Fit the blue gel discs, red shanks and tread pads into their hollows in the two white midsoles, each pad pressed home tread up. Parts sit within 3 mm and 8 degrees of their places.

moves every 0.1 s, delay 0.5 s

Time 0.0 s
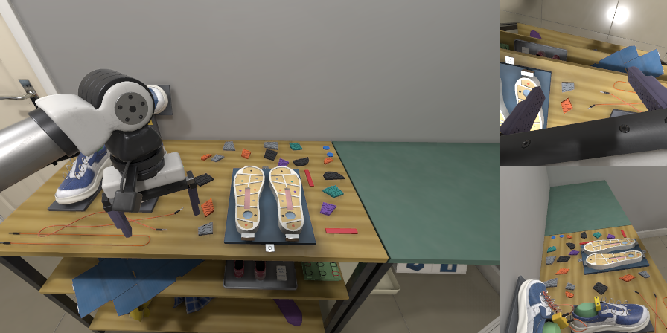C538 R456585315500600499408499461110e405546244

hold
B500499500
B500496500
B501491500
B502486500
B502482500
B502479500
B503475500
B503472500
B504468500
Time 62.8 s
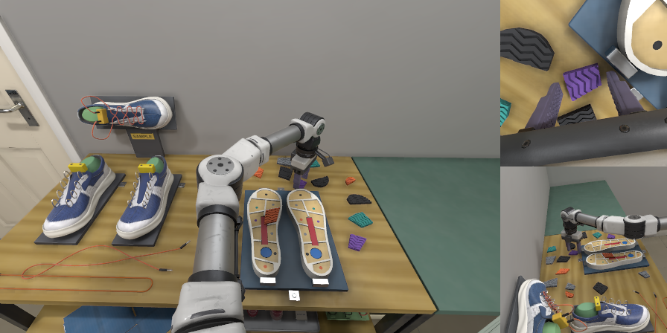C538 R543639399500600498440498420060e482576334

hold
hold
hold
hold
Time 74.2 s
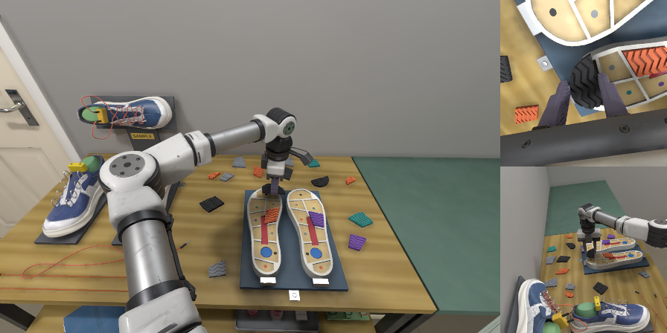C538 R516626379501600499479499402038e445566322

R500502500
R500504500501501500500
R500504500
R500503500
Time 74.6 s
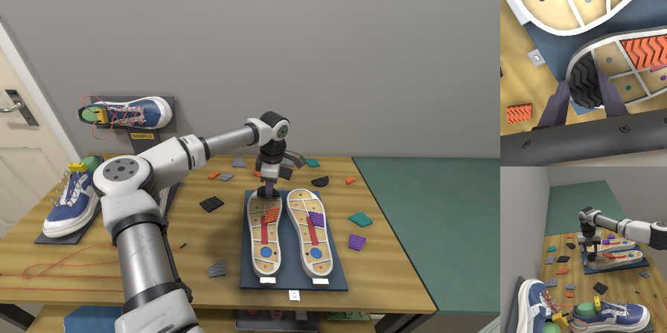C538 R513628379500600499479499402039e444567321

R500503500
R500504500
R500506500
R500508500
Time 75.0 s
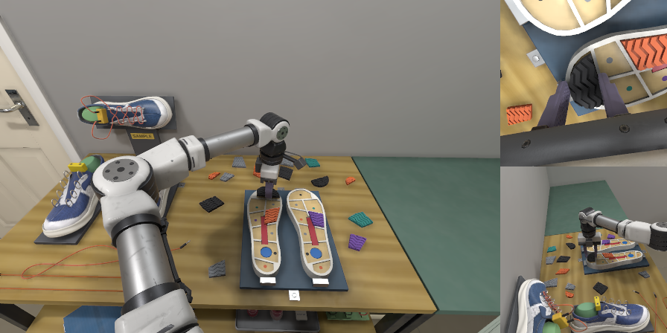C538 R513629379500600499478500402039e444567321

R500511500
R500516500500500500500
R500520500
R500523500
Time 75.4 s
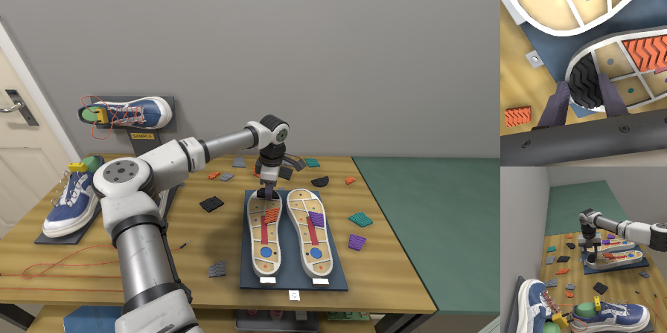C538 R513630379500600500478500402039e443568321

R500523500
hold
hold
R500513500
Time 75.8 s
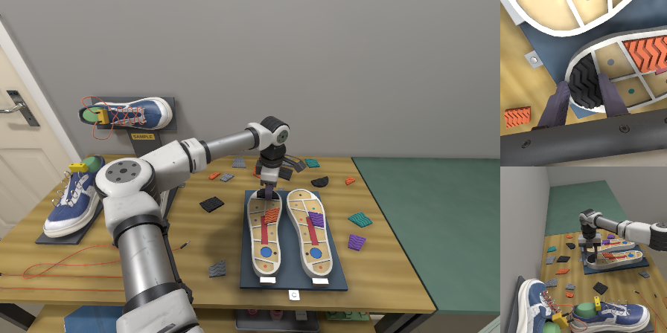C538 R513631379500600500478500402039e444568322

R500505500498500499510
R500502500498500499506
R500500500
R500500500499500499500
hold
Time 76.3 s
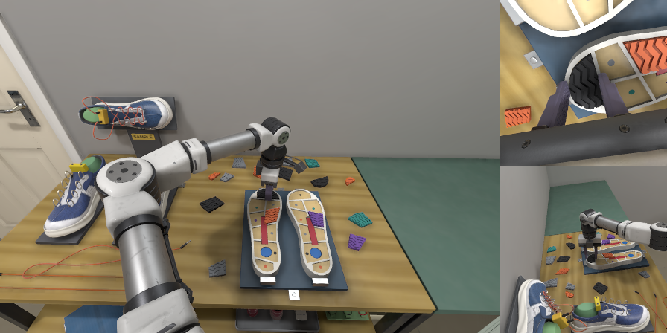C538 R513631380499600501479500402039e444568323

hold
hold
hold
R499495500
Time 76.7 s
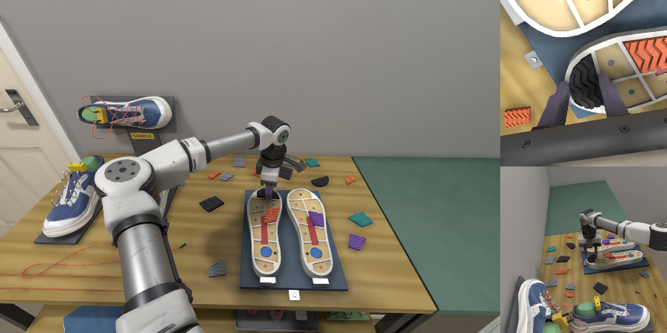C538 R513631379499600500479500402039e444568322

R496490502500497500500
R484488511500490500500
R472490519500483500493
R462494525500477500500
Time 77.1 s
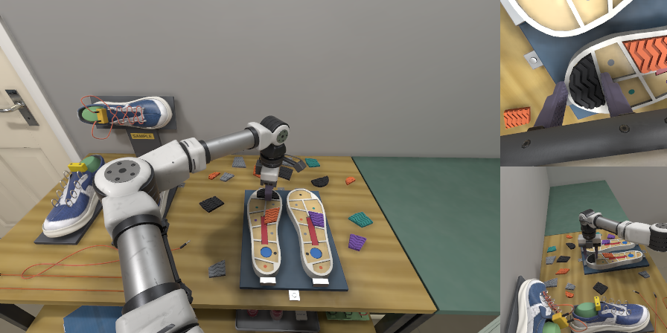C538 R513631379500600499479499402045e444568321

R457497528500473500500
R455498530500472500500
R455500530500472500500
R455502530500472500500
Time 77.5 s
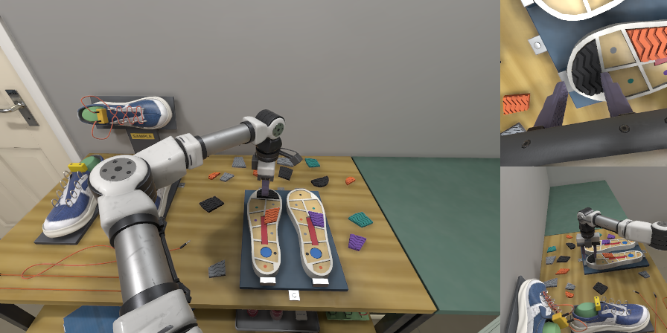C538 R508627382500600499489499401045e443566321

R456504530500472501500
R457507529501473501500
R459511527501475501500
R467517522500480500500
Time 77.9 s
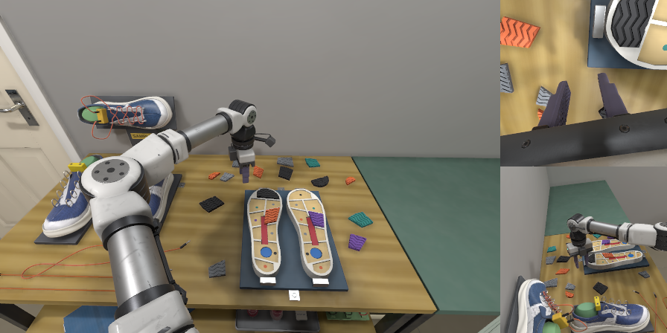C538 R490625394500600499528498404038e441566319

R478520515500486500500
R488518509501492501500
R495512504501497501500
R499507501
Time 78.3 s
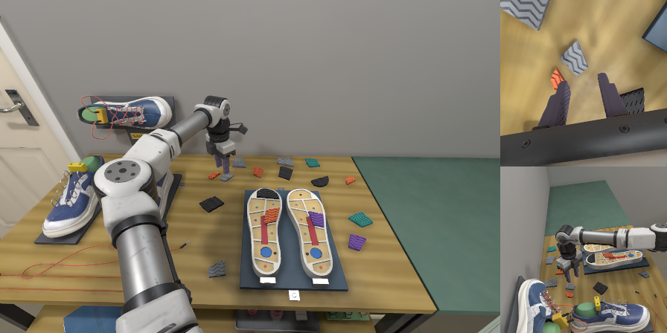C538 R471628407500600498565498424038e443568321

hold
hold
hold
R501503500
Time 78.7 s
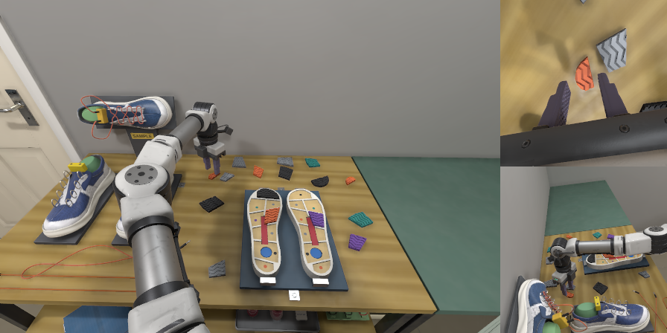C538 R463635413501600498578499438038e448573324

R501506499
R501508499
R500507500
R501505500
R501503500
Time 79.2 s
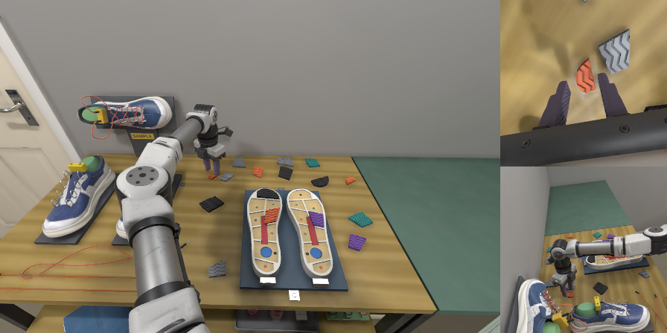C538 R462636413500600498578499437038e448574325

hold
R500501500500500500476
hold
hold
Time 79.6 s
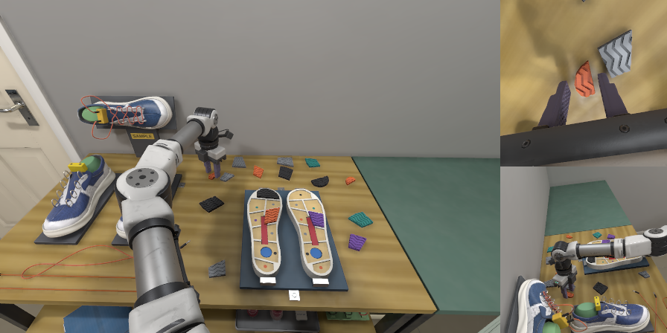C538 R463639413500600499578499437038e448575324

hold
hold
hold
hold
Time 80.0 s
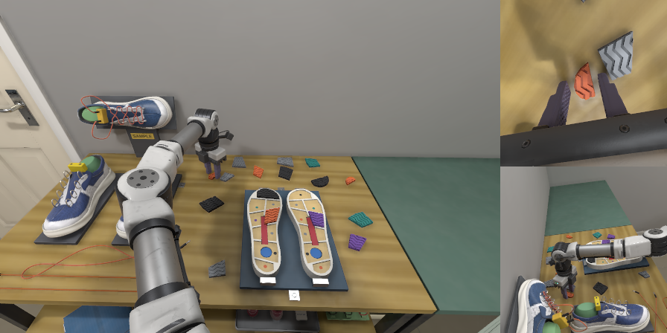C538 R463640413500600499578499437038e448576325

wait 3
R500494499
R501487497500499500500
R505479489500494500500
R509475480500488500500
R514475469500481500500
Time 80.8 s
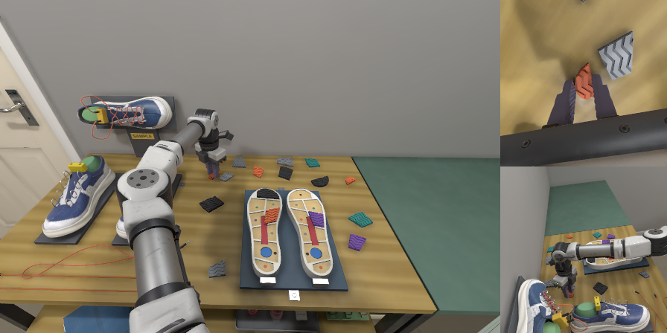C538 R463640413500600499578499437023e448576325

R518479460500476499500
R521485455499473499500
R522490453499472499500e475487476
R522494453499472500500e478490477
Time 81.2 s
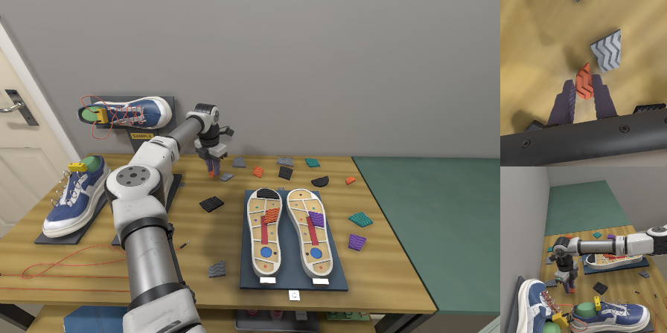C538 R464634409500600499582499443023e445572323

R522495452499471500500e483486479
R522497452499471499500e486485480
R522498452499471499500e488486481
R523499452499471499500
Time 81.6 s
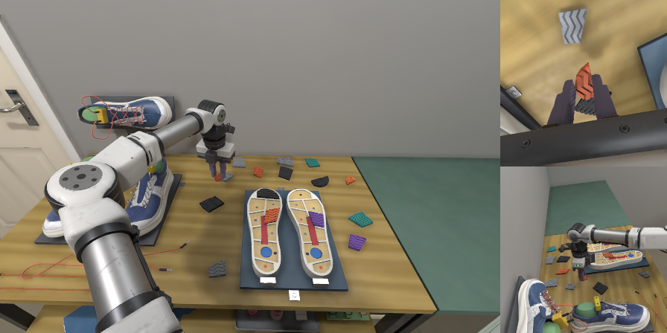C538 R472625392500600499597500476023e433564313

R523500453500471500500
R522501452500471500500
R522501452499471499500e494495489
R523502452499471499500e493504493
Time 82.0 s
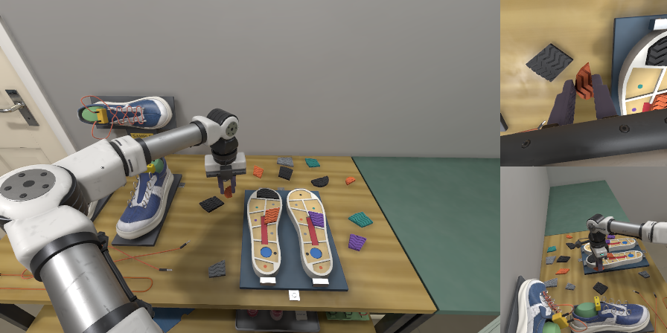C538 R481623371499600500598501518023e424558303

R523502453499472500500e496499495
R522503454499472500500e498501498
R521504456499473500500e498506501
R517506463500477499500e501504502
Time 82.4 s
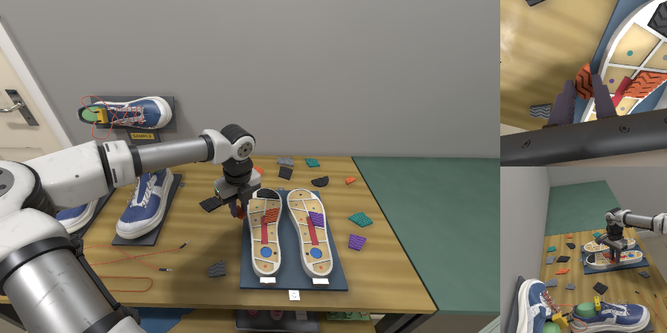C538 R490623350499600500581501558023e421551296

R514507471500482500500
R509507481499488500500
R505507490499494500500
R502504497
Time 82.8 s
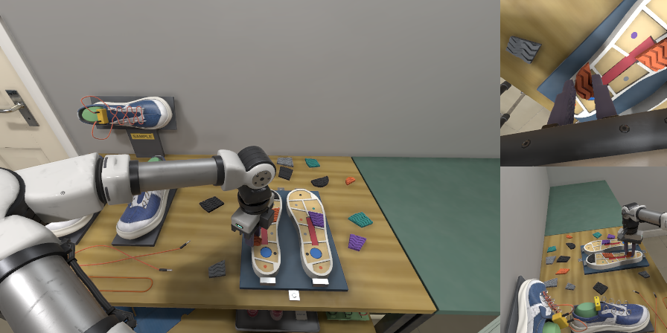C538 R500624330499600500550501587023e419551293

R501501499
hold
hold
R500502500
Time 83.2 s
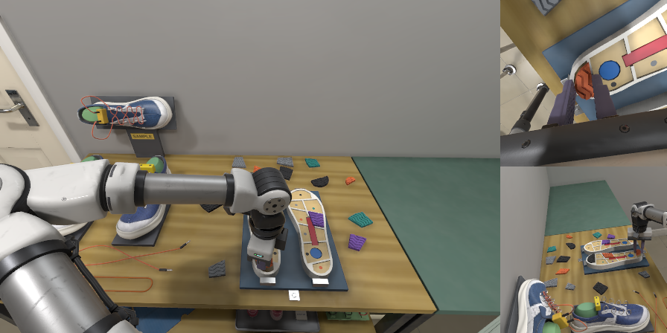C538 R504627319499600499528501596023e420551295

R500504500501499500500
R500504500
R500503500
R500503500
R500504500
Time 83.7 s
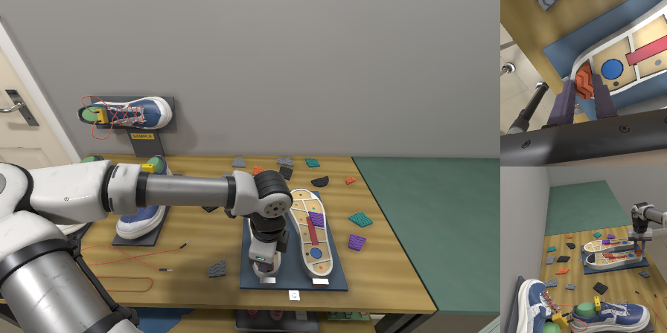C538 R505628318499600499528501596024e420551295

R500505500
R500505500
R500508500
R500511500
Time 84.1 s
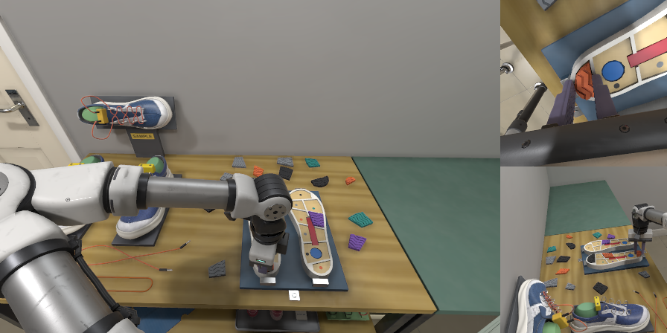C538 R505629318499600500527500596024e420551295

R499513500
R499515500
hold
R500515500
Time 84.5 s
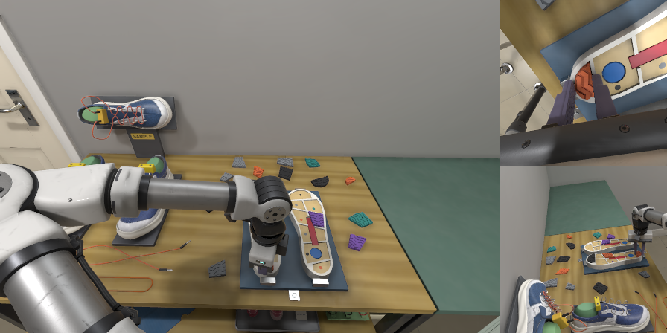C538 R505630318499600500527500596024e421552296

hold
hold
R500508500
R500503499499500500510
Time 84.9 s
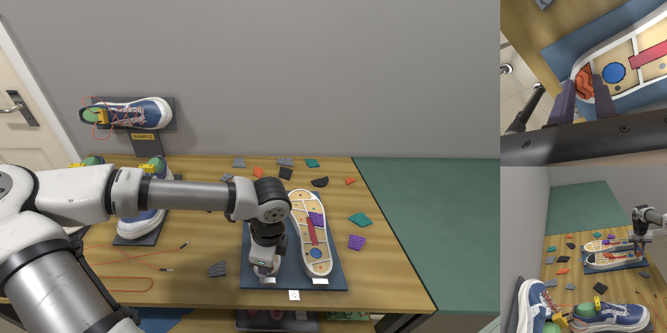C538 R505631319499600501527500596024e420552296

R500501499499500500506
R500500500
hold
hold
hold
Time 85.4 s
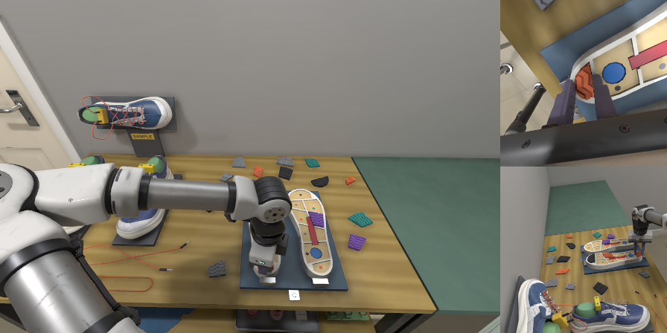C538 R505631318499600500527500596024e421552296

hold
hold
hold
R500496499
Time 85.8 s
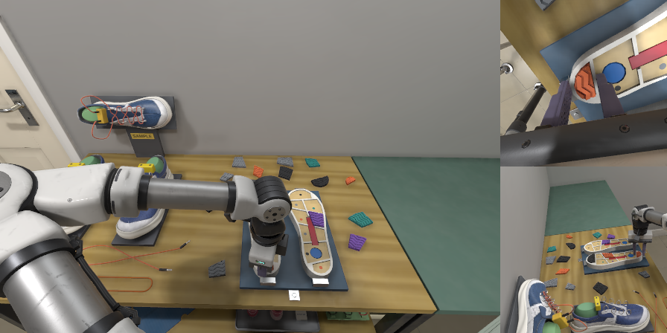C538 R505631318499600500527500596034e420551296

R500491499
R500485500
R500482500
R500485500
R500491500
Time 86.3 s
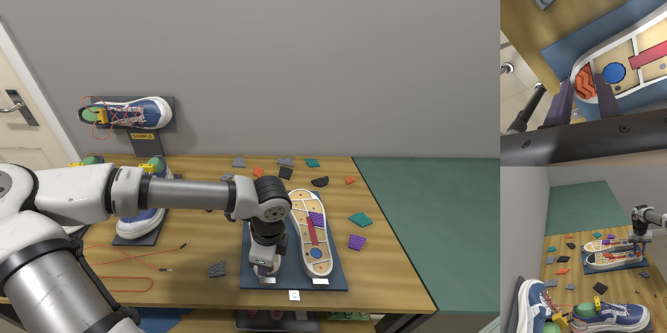C538 R505630318499600499527501596030e421552296

R500496500
hold
hold
hold
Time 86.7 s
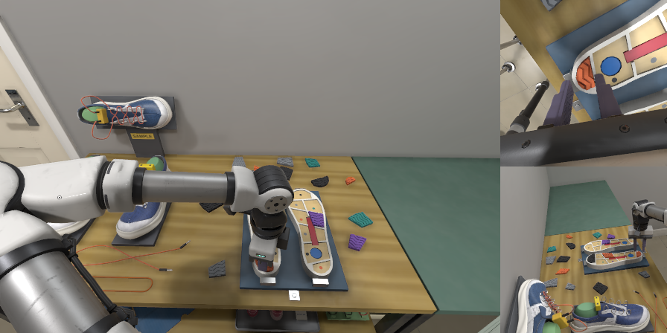C538 R505624318499600500527501596030e420549294

B500498500
B500493500
B501486500
B501478500
B501471499
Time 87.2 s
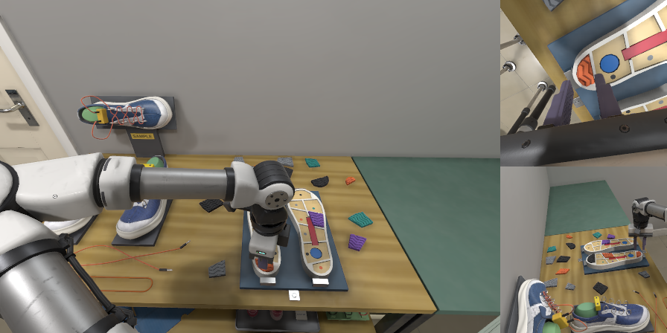C538 R505622318499600499527501596030e420548293

B502467499
B502464500
B502462500
B502461500
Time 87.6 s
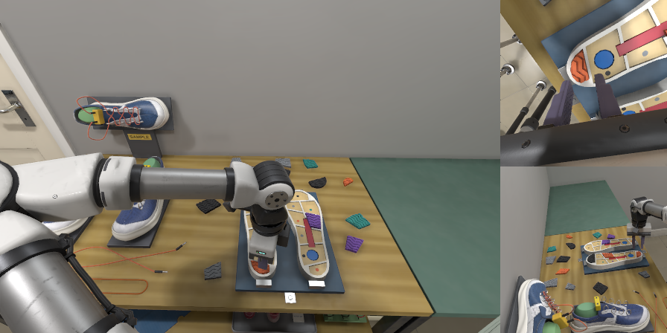C538 R505622318499600500527501596030e419548293

B502463499
B502466499
B502470500
B501476500
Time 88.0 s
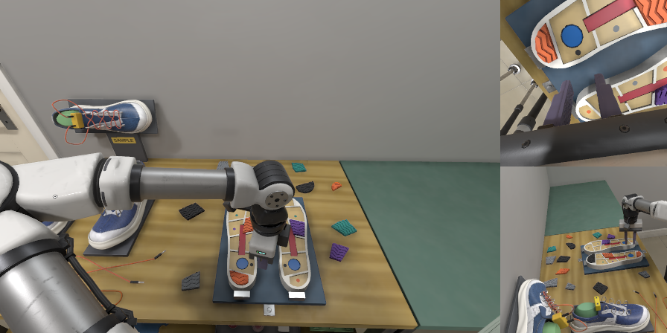C538 R505622318499600499527501596030e419548292

B501482500
B500489500
hold
hold
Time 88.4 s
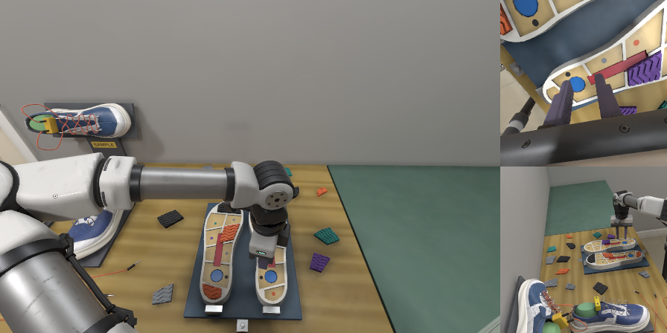C538 R505622318499600499527501596030e419548292

hold
hold
hold
hold
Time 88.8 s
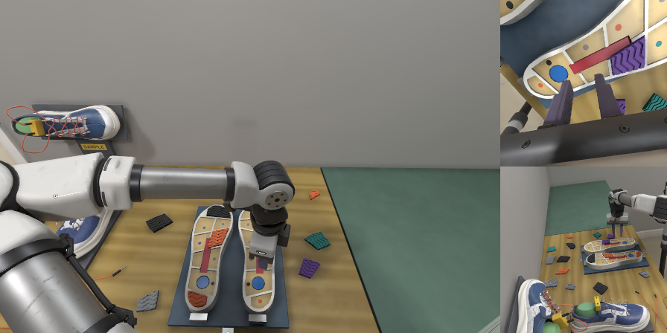C538 R505622318499600499527501596030e420548293

R494500501500503500526
R487500502500507500500
R476500504500512500500
R465500505500517500500
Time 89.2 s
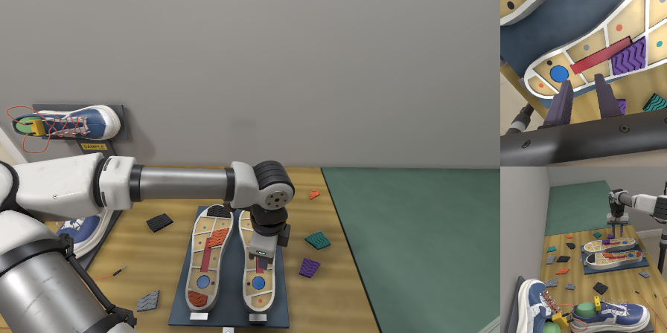C538 R505622318499600499527501596030e420548293

R456500505500521500500
R450500503500524500500
R448500499500524500500
R448500494500524500500e481520448
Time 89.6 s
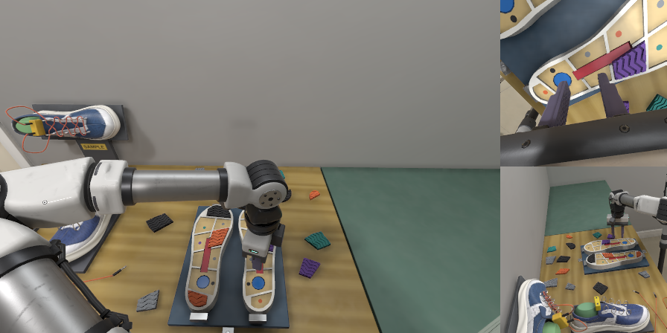C538 R501622318499600500534501594045e418549291

R449500489500523500500e485520446
R450502485500523501500e489519445
R451504481500524501500
R454506477500525500500
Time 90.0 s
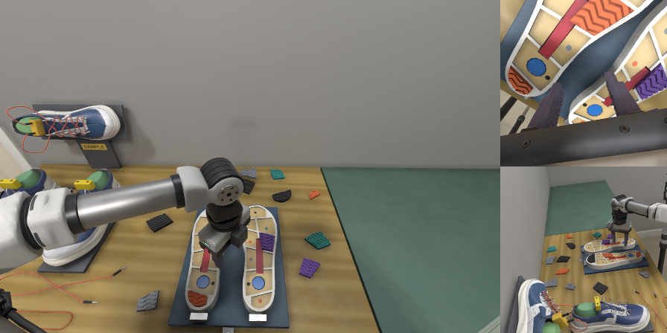C538 R481622320499600500562501578056e408555274

R457510475500524500500
R462516475500523501500
R472521480500518501500
R483523486500512501500
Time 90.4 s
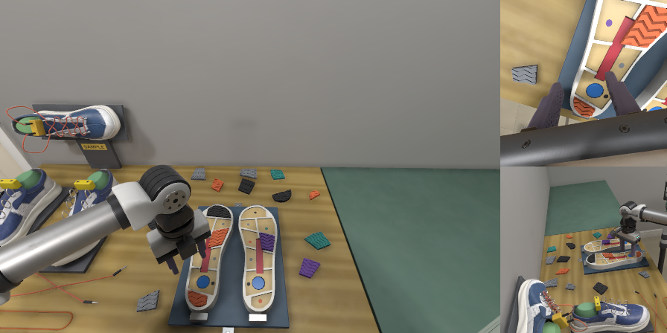C538 R459623315500600500585501552056e400564250

R492519493500506500500
R497513498500503500500
R499506500
hold
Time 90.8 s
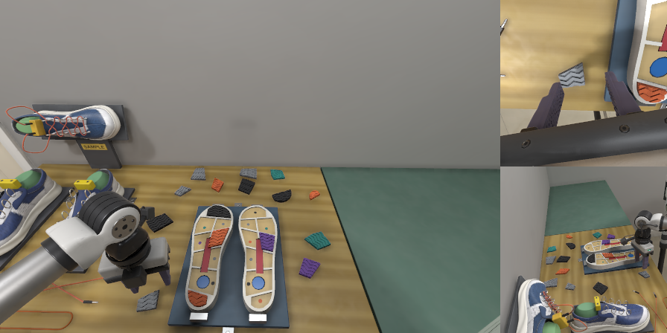C538 R442628305500600500598500520056e401573226

hold
R500503500
R500507500499499500500
R500509500
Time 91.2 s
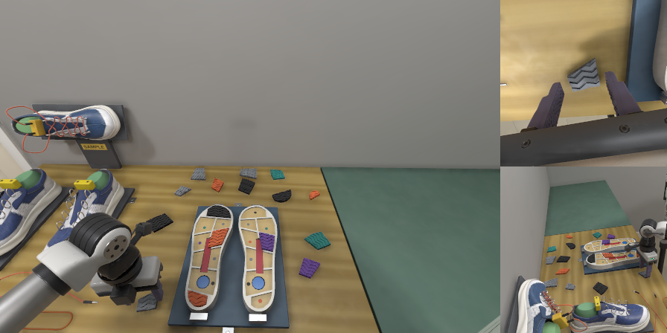C538 R438635302500600500599500511056e403578219

R500508500
R500505500
R499503500
R499502500
R500501500
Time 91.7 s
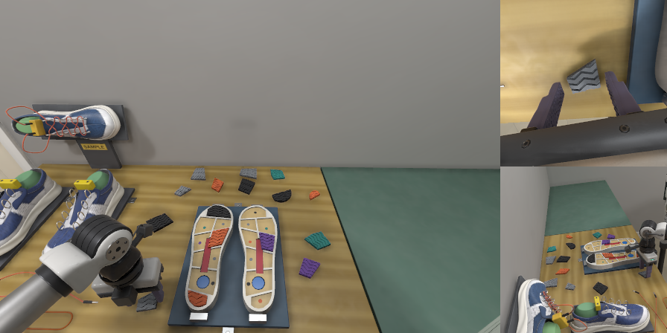C538 R438637302500600499599500512056e402578219

hold
R500500500500500500476
hold
hold
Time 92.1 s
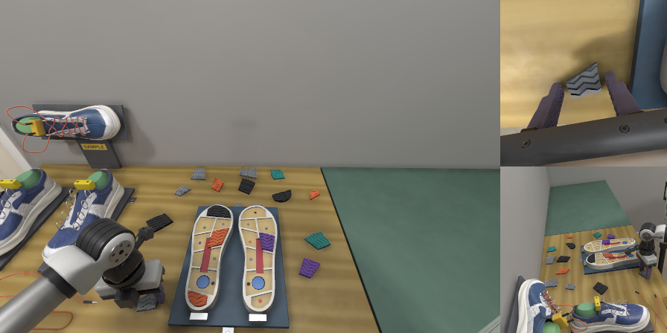C538 R438639302500600499599500512056e402579220

hold
hold
hold
hold
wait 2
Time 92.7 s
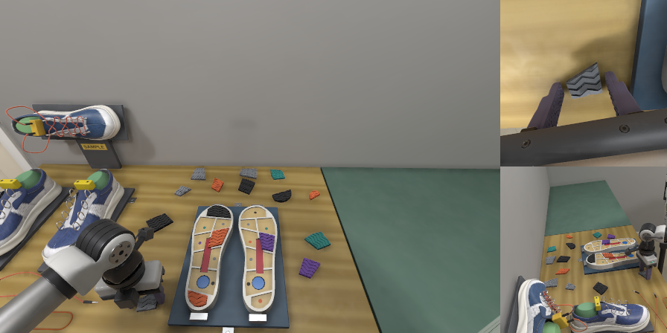C538 R438640302500600499599500512049e402579220

hold
R501494501500501500500
R502487502500504500500
R505479506500512500500
R509473510500521500500e496492516
R512476514500529500500
R513482517500534500500
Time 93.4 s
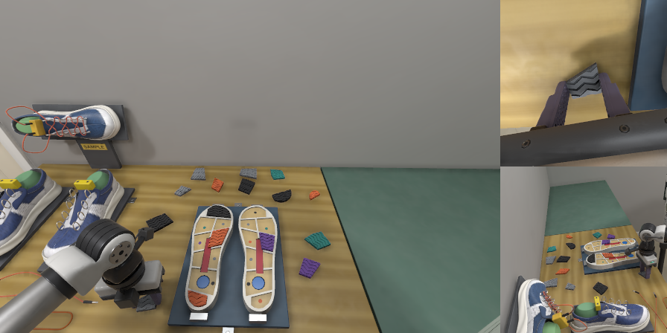C538 R438639302500600499599500512041e402579220

R514488518500535500500
R515491518500535500500
R515493517500536500500
R514495517500536500500
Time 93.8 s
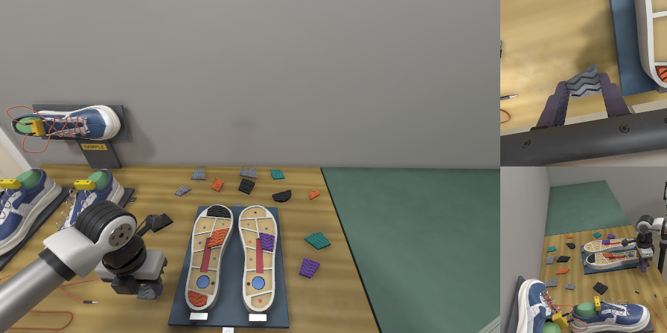C538 R441630305499600499599501489041e401576224

R514497517500536500500
R514497518500536500500
R514498518500536500500
R515499517500535500500
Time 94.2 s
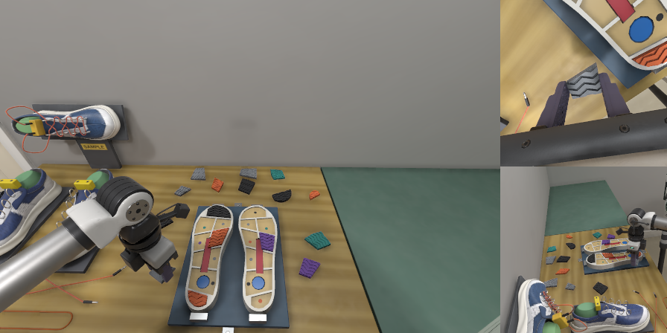C538 R447625313499600499580500440041e399574236

R515499517500535500500
R514500517500536500500e503507526
R514500518500536499500e504509526
R514500517500536500500
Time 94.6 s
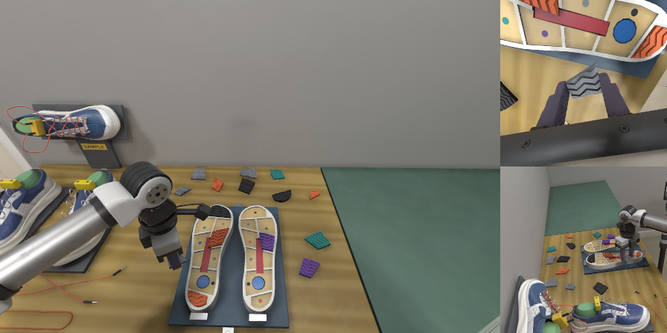C538 R453623320499600499536500407041e399574248

R514500517500536500500
R514501517500536500500
R514502518500535500500
R514502518500535500500
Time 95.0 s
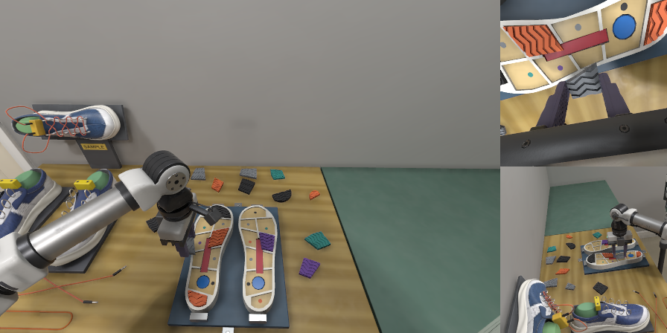C538 R460623328499600499483499401041e400576260

R515502517500536500500
R514502517500536500500
R514503517500535500500
R513504516500534499500
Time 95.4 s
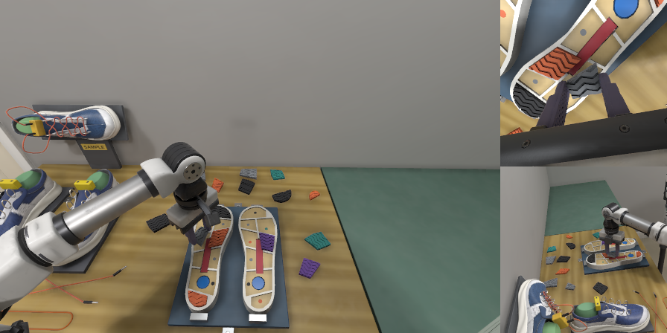C538 R466623335499600499434499425041e403578271

R512505514500530499500e507507516
R509506511501524500500e507507513
R506506508501516500500
R503506504500509500500
